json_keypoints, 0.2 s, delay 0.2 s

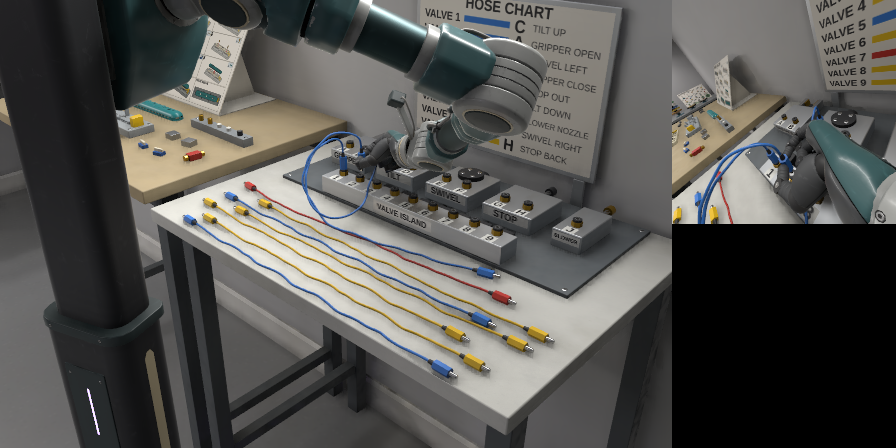R 482 -128 86, -9 85 -52, 99 12 2, 2, tips 17 34 106, 18 58 107, 6 45 62, -10 43 56, -22 42 51. Base. Camera -656 -643 600, 79 39 -46, 43 -90 -2
{"arm": {"points": [493.2, -229.6, 148.7, 471.2, -129.1, 85.9, 493.2, -126.4, 86.3], "thumb": [16.7, 34.3, 106.0], "index": [18.5, 57.8, 106.9], "middle": [6.5, 45.1, 62.3], "ring": [-10.1, 43.2, 56.2], "little": [-22.2, 42.3, 51.0]}, "base": [0.0, 0.0, 0.000]}

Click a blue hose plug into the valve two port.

{"arm": {"points": [492.9, -226.5, 145.1, 472.0, -126.0, 82.1, 491.8, -123.6, 82.6], "thumb": [18.1, 42.4, 102.3], "index": [20.5, 49.8, 103.9], "middle": [6.5, 44.8, 62.4], "ring": [-10.2, 43.3, 56.1], "little": [-21.8, 42.2, 51.1]}}
